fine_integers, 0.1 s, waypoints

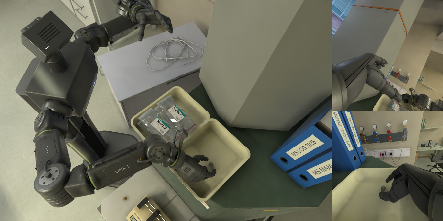R 667 -281 1457, 58 44 -69, 63 -77 4, 18, tips 13 18 104, 13 61 106, 6 37 62, -8 33 55, -18 33 50. L 424 63 1654, 30 -95 -10, -87 -23 -43, 81, tips 13 10 103, 18 -89 104, 3 -89 105, -11 -90 102, -24 -88 86. Camera 564 -501 2224, -8 45 -89, 99 17 0
66667,-28096,145687,-25235,-9234,-11078,1846,1274,1764,10435,1285,6078,10575,552,3662,6187,-807,3320,5493,-1801,3324,4955,42381,6273,165418,13087,-15151,16648,8060,1260,1028,10332,1775,-8898,10428,332,-8947,10526,-1057,-9014,10208,-2366,-8786,8575

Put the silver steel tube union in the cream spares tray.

64320,-29837,149643,-25252,-9236,-11081,1924,1295,1719,10436,1283,6070,10572,550,3696,6181,-810,3327,5443,-1786,3325,4964,42393,6311,165414,13081,-15147,16659,8060,1261,1028,10332,1776,-8898,10428,333,-8947,10526,-1057,-9014,10208,-2366,-8786,8575
